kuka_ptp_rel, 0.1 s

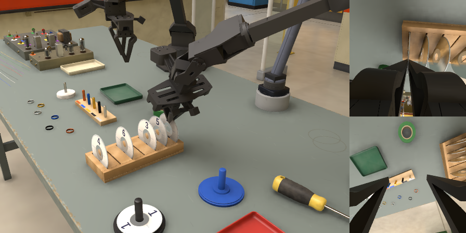R joints 44 32 50 -1 97 54, 428 -118 187, 1 0 -100, 17 99 0, 66. L joints 42 20 96 28 43 -54, 390 80 80, 7 -50 -87, 98 17 -2, 0. Camera 708 737 444, -40 -80 -44, -89 45 0

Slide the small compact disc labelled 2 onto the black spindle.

L: PTP_REL {A1 -0.45, A2 -2.63, A3 0.00, A4 -0.77, A5 2.00, A6 0.92}
L: GRIP(0.3)
